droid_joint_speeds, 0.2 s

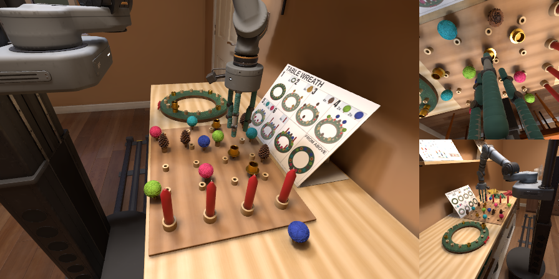R joints -35 61 51 103 -8 30 -60, 526 -74 131, -1 0 -100, 44 -90 -1, 46. Torso joints 892. Base. Camera 308 -585 457, 20 80 -56, 97 -23 3

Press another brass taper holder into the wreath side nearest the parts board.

[0.10, -0.05, 0.37, -0.17, 0.03, -0.24, -0.08, 0.64, 0.001, 0.000, 0.000, 0.00]
